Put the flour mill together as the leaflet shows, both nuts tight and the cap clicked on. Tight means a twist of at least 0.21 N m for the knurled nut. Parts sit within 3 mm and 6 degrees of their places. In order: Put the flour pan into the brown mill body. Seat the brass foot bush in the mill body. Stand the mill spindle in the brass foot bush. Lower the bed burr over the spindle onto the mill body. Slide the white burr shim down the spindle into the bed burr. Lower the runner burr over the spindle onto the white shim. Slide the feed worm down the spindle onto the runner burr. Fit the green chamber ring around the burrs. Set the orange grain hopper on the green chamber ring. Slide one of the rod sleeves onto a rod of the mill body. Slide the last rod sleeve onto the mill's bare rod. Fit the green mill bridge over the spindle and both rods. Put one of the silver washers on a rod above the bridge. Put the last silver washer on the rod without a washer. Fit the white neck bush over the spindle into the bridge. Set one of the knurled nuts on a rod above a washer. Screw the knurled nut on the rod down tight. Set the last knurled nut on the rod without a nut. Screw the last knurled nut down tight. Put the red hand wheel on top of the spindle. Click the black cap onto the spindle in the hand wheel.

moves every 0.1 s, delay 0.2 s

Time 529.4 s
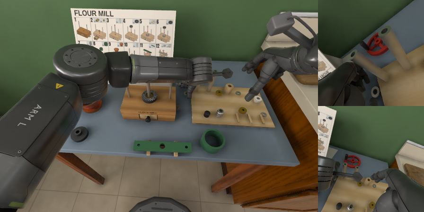C552 R562573327475597508532500595096t515488623i524606624m506607625r490540566l478539559e629530252 L529620362496600500508500400020t516477607i517429608m506456574r490460566l478461560e459553311 E504545

L499505499e500512499
L499505499e500511499
L499505498e500512499
L499504499e500511499
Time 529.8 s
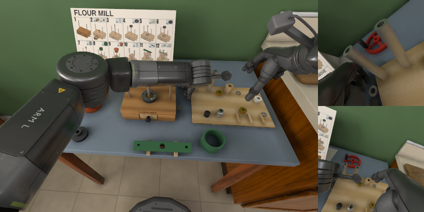C552 R562572327475597509532500595096t515488623i524606624m506607625r490540566l478539559e629530251 L529622362496600500508500400020t516477607i517429608m506456574r490460566l478461560e459557311 E504545

L499503499e500509499
L499502499
hold
L499499499
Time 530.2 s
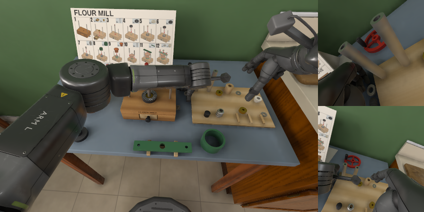C552 R562572327475597508532500595096t515488623i524606624m506607625r490540566l478539559e629530252 L529624362496600500508500400020t516477607i517429607m506456574r490460566l478461560e458560311 E504545

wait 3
Li499499501
hold
hold
Lt501497500i500502501
Lt501495500i501505501
Li501505500
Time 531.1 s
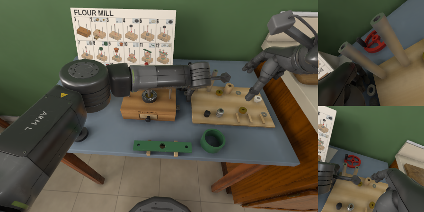C552 R562572327475597509532500595096t515488623i524606624m506607625r490540566l478539559e629530252 L529624362496600500508500400020t517477607i517429607m506456574r490460566l478461560e458560311 E504545

Lt500497500i500505500
R499499499 Li500505500
Lt500498500i500505500
Lt500498500i500505500
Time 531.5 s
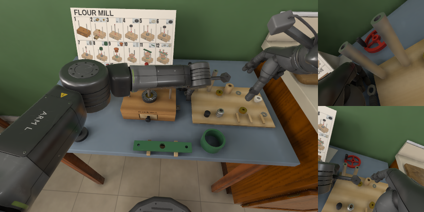C552 R562572327475597508532500595096t515488623i524606624m506607625r490540566l478539559e629530251 L529624362496600500508500400011t517472607i518436608m506456574r490460566l478461560e458560311 E504545

Lt500501500i500501500
Lt500499499i500502499m500500499r500500499l500500499
Lt500497498i500503498m500500497r500500497l501500497
Lt501495498
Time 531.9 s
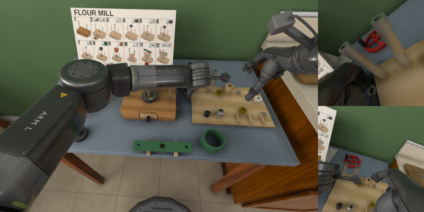C552 R562572327475597508532500595096t515488623i524606624m506607625r490540566l478539559e629530252 L529624362496600500508500400010t517472607i518438608m506456574r490460566l478461560e458560311 E504545

L500500499i501504499m500500497r500500497l501499497
Lt500497499m500500497r500500497
L499500499m500500497r500500497l500500498
L499500499m500500497r500500497l500500498
